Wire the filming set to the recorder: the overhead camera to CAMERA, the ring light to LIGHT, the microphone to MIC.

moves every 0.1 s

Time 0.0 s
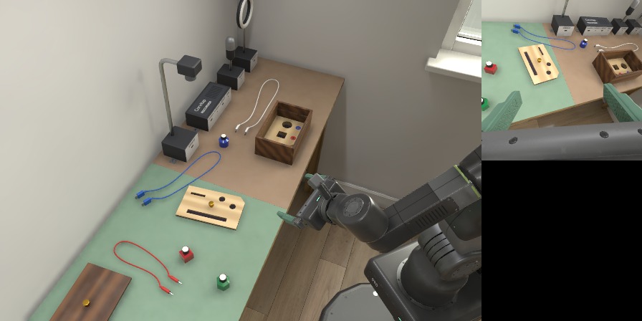C547 R536706407453557567561466572110e634618382

hold
B504497500
B513490500
B526481500
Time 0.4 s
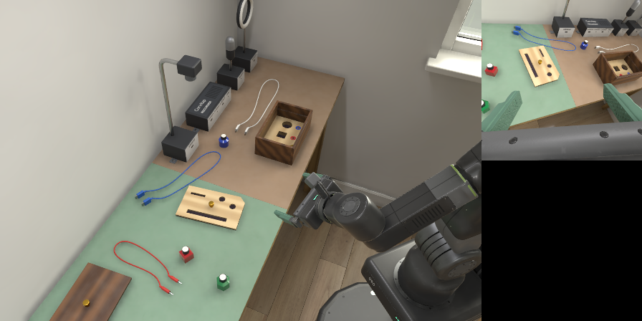C547 R532706408453557567561467572110e631618382

B537473500
B543468500
B544467500
B541469500
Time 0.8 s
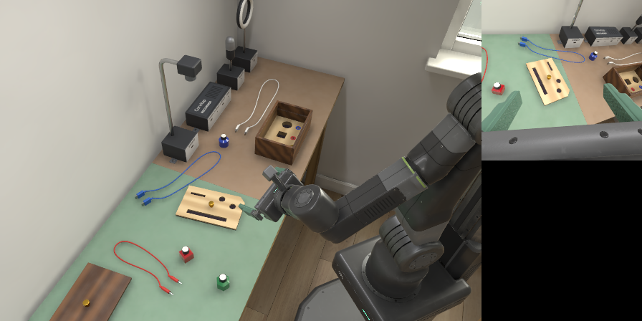C547 R509706414453557567561466572110e610618387

B534475500
B524483500
B511492500
hold
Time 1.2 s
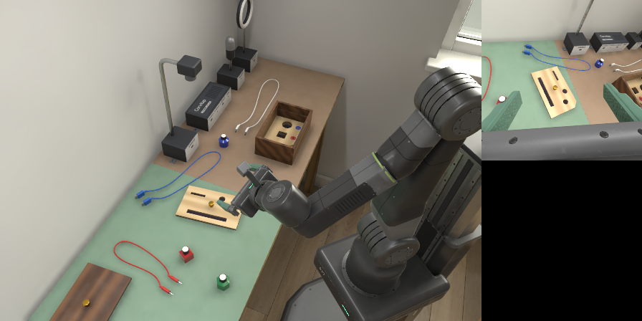C547 R498706416453558567561466572110e597618390

hold
hold
hold
hold
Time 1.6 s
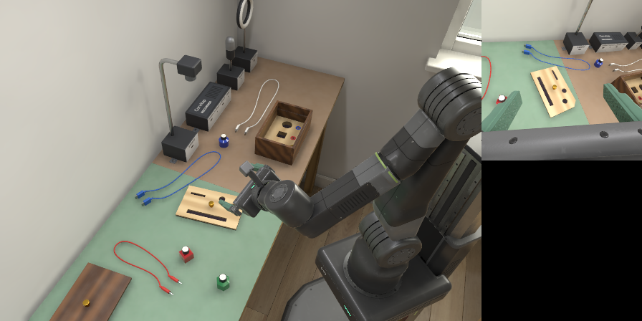C547 R499706416453557567561466572110e598618390

hold
R493504505500500500460
R485509510500500500460
R475516516499498499460
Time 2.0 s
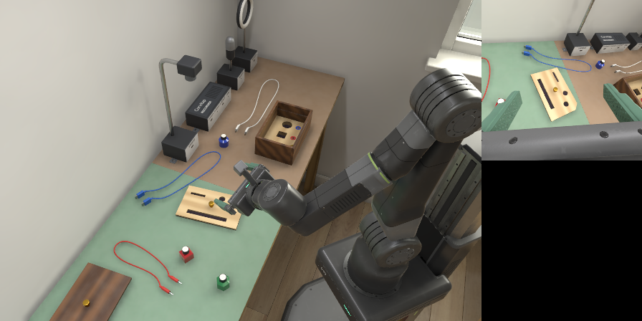C547 R495709419453558567561466572110e593618389

R467521520497495498500
R462523522495491497500
R460524522493487498460
R459524522492483498460
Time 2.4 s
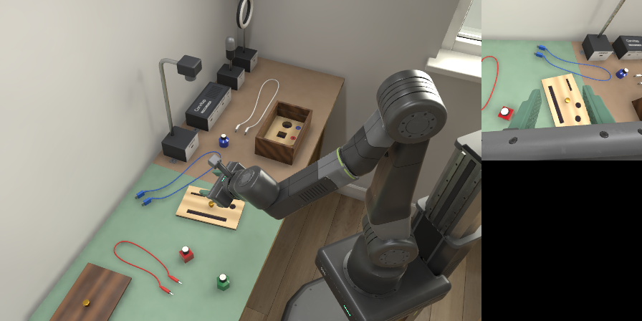C547 R478719428447565554548471583045e578619390

R460524521491481498500
R465522518491481499500
R470518515492482500500
R473516513493483499500
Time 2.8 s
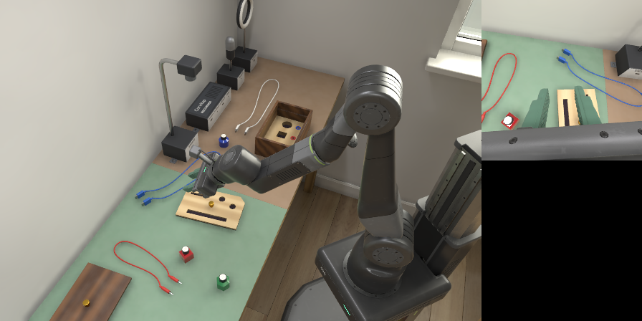C547 R463729436437571530524480595033e564623399

R474515512493483499500
R474513512493482499500
R475513512493482499500
R473515513492479499500
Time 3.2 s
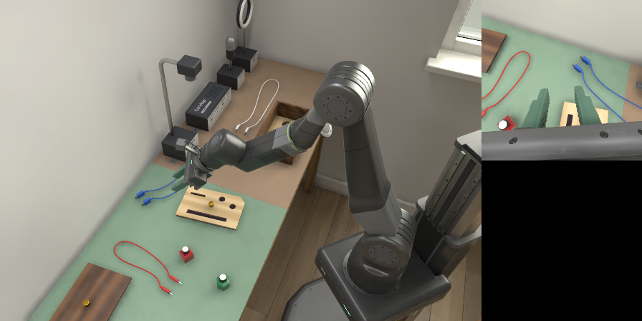C547 R452736441434575506498490600033e554629411

R468518514492476500500
R467520517493474500500
R467520517495473500500
R466520519497473500500
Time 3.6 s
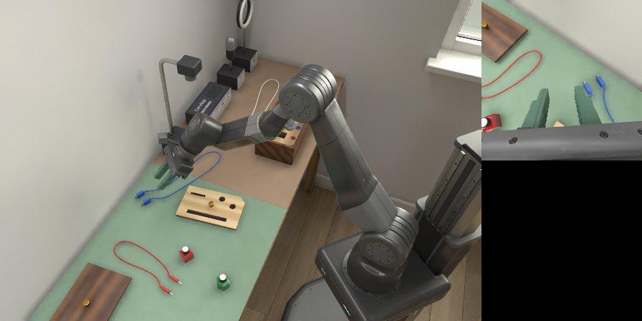C547 R438744449439575474460499592033e539643428

R466522520498474500500
R469526519500476499500
R473528517501480499500
R483524510501489500500
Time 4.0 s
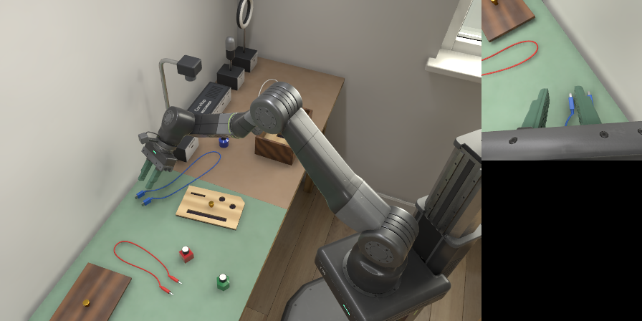C547 R425756457452576456433501574033e524665443

R493519504500496501500
R499509500
hold
hold
hold
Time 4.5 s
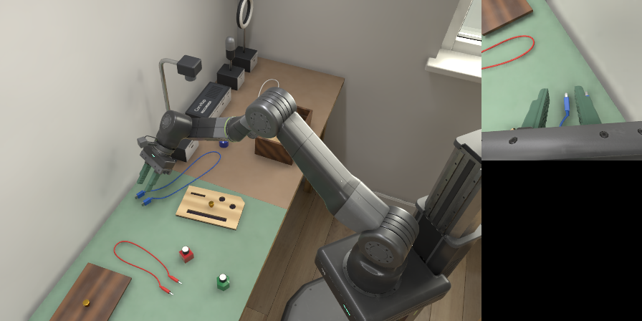C547 R424760457452575455432500573033e522671446

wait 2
R502497499
hold
R502498499
hold
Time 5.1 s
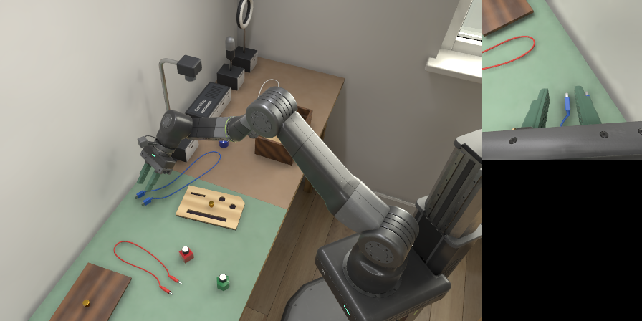C547 R424760457452575455432500573033e522670445

hold
R501499499500500500478
hold
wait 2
R501500500
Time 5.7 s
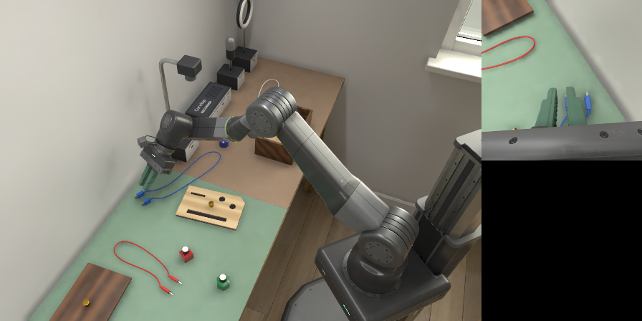C547 R424760457452575455432500573011e522670445

R498508503
R495518507
R493527509
R493531509
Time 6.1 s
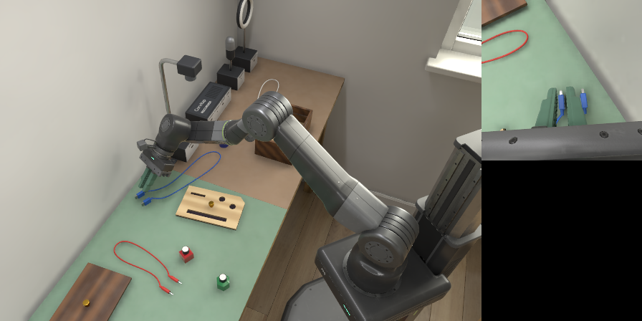C547 R422767460452575455432500573011e519677448

R496527506
R499519502
R501511500
R502508499
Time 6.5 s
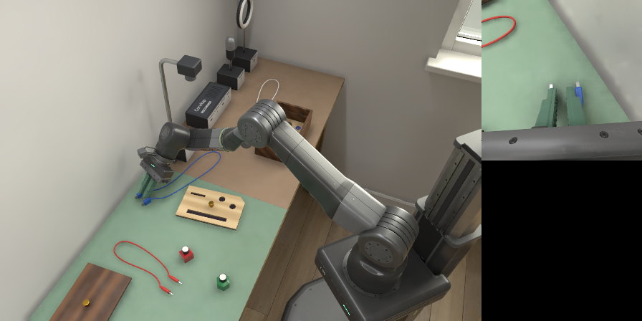C547 R420776461452575455432500573011e517684450

R505503496
R508500493
R509501490
R509504490
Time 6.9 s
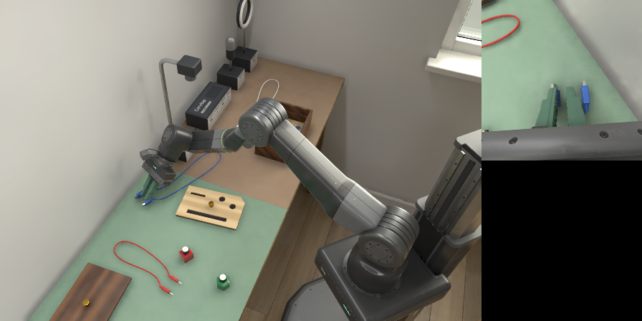C547 R422776459451575455432500573011e517682449

R510507490501500499500
R509507491501500499518
R505501494
R503495497
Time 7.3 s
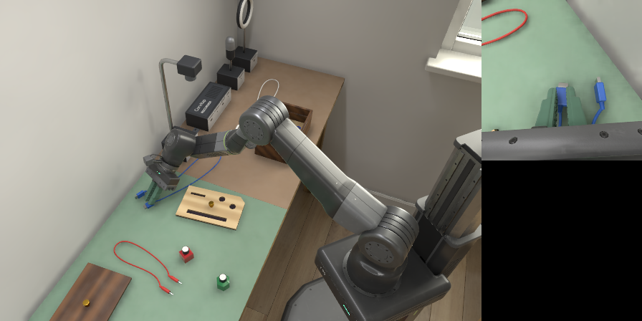C547 R425779456452576455432500573011e518679448

R502495498
hold
hold
hold
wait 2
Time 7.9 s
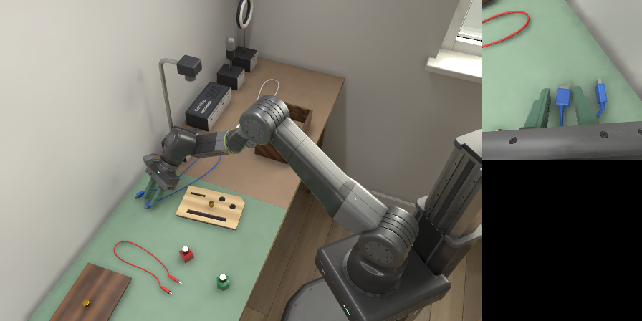C547 R425778455452576455432500573030e518678447

R501498500500503501500
R501497500500506501500
R502497500500509500500
R501497500500511500500
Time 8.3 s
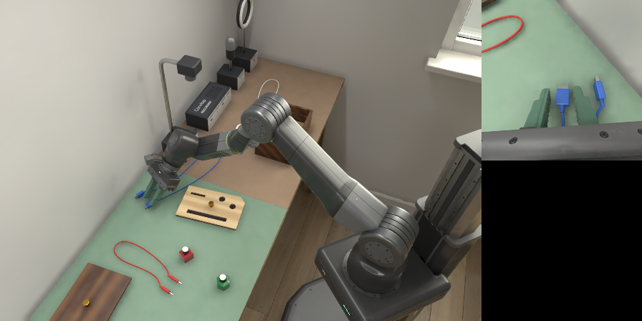C547 R426777456448575460440500580030e519676446

R501498500500510500500
R501498500500507500500
R501502500500504500500
R501507500
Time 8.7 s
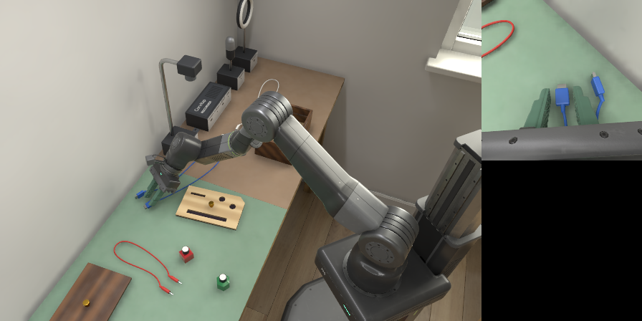C547 R425778456444575465447500585030e519673444

R501507499
R501504499
R501501499
hold
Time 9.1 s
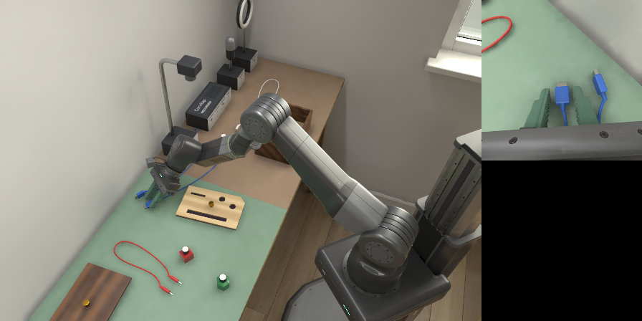C547 R425780456444575465447500585030e518675445

R501499500500500500488
hold
hold
hold
R501499499
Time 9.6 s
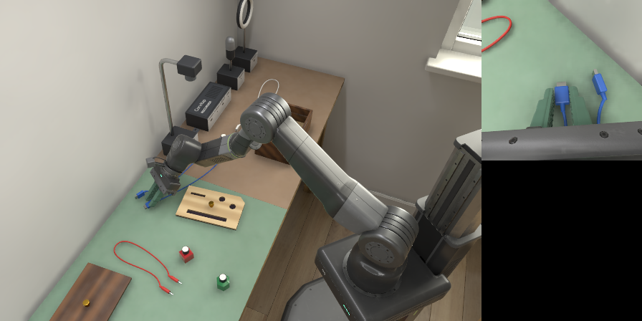C547 R425780456444575465447500585019e518675445

R501501499
R501504499
R501508499
R500511499
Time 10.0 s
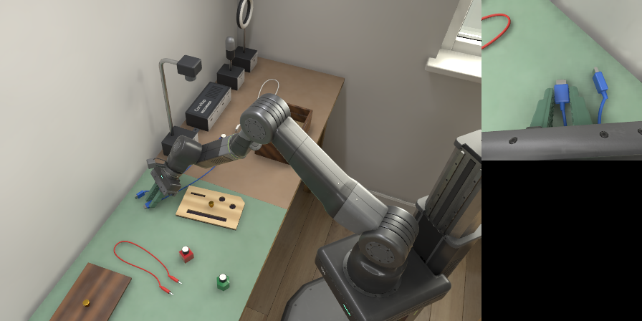C547 R426781456444575465447500585020e518676445

R500509499
hold
hold
R500505499501500499490
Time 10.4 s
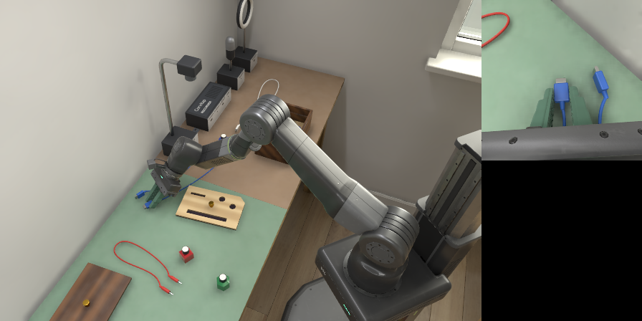C547 R426782456444575465447500585019e518677445

R500505499501500499490
R500505498500500500490
hold
hold
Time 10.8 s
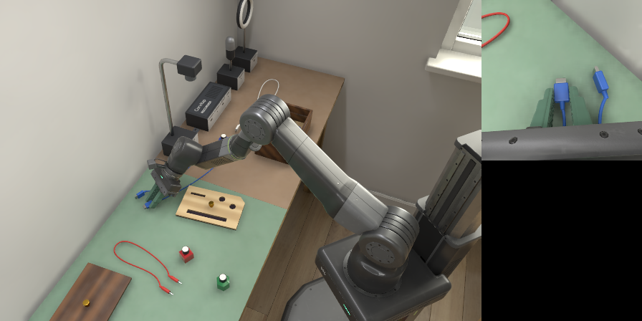C547 R426782456444575465447500585019e518677445

hold
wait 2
R501500499
R501491499
R505476503500503500500
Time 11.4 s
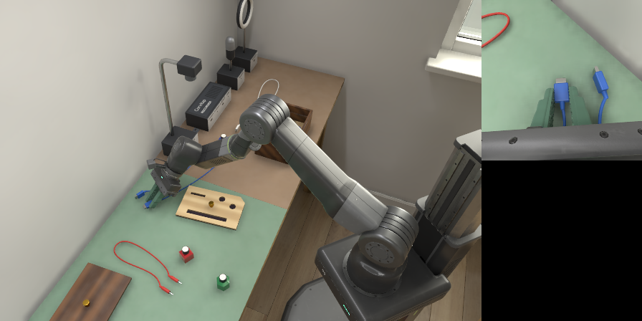C547 R425781456444575465447500585019e518676445

R512462511500507501500
R520460521499512502500
R527466529499516502500
R532475535499519503500
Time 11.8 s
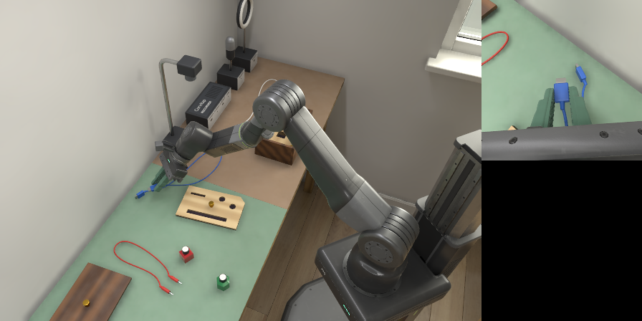C547 R433766464437574474462500593019e528662444

R536483538499521503500
R537490540500523503500
R537495541500523504500
R538499541500523504500
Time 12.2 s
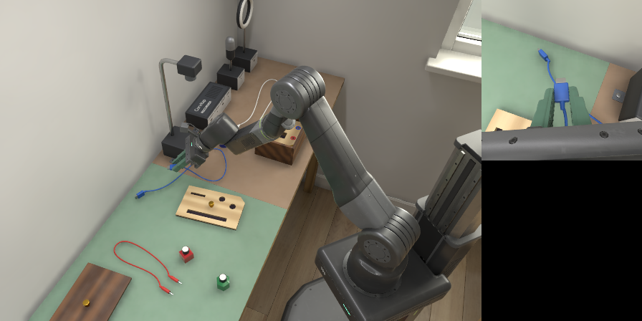C547 R448761482428569495494500600019e537654444

R539502541501523503500
R539505540501522502500
R538511539501520502500
R533517538501518502500
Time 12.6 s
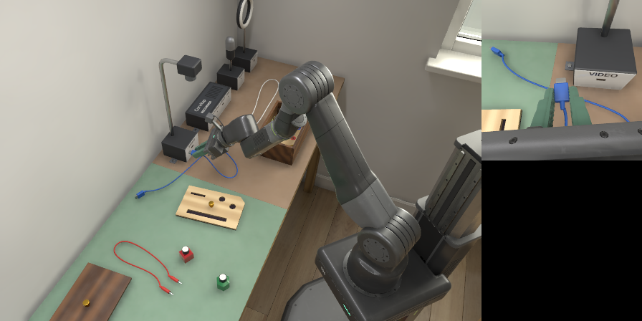C547 R464763499427566518525501597019e541652446

R525523535502515502500
R512523527502510501500
R499518516501505500500
R493510507
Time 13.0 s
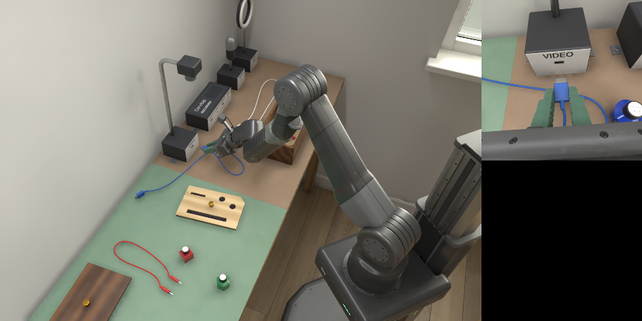C547 R470772511430565530539500592019e538658451

R495504502
hold
hold
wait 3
R500500499
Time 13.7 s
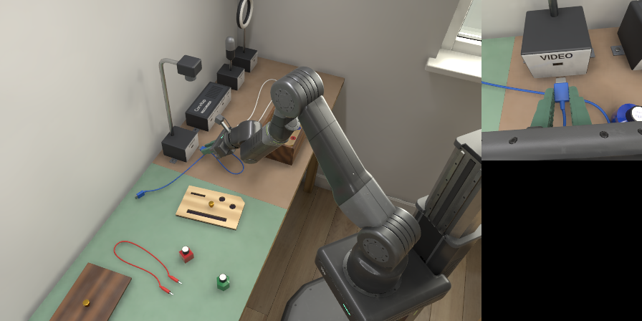C547 R469773512430565530540500592019e537659451

hold
hold
hold
R493499501
R487499503500500501500
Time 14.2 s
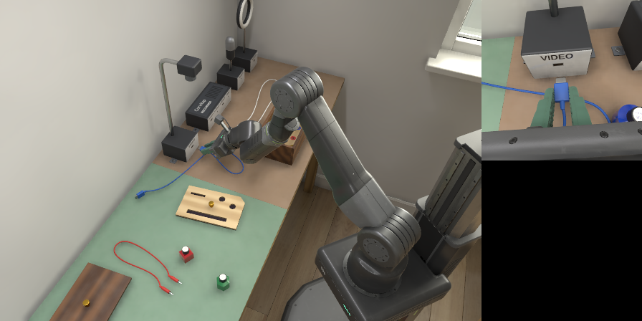C547 R468773512430565530540500592019e536660451

R486499504
R488498504
R491498503
R494499502
